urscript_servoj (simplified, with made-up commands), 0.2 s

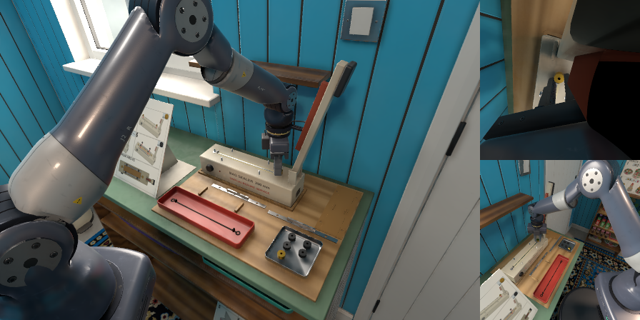R joints 44 59 65 0 56 48, 464 -386 103, 0 0 -100, -100 3 0, 19. Torso joints 584. Base. Camera -168 -311 600, 81 4 -59, 1 -100 -6
servoj([0.7616, 1.0230, 1.1402, -0.0016, 0.9739, 0.8426])
rq_move(211)
set_torso([0.584])
set_base([0.000, 0.000, 0.0000])

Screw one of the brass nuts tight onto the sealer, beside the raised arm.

servoj([0.7590, 1.0275, 1.1291, -0.0033, 0.9826, 1.3260])
rq_move(220)
set_base([0.000, 0.000, -0.0001])
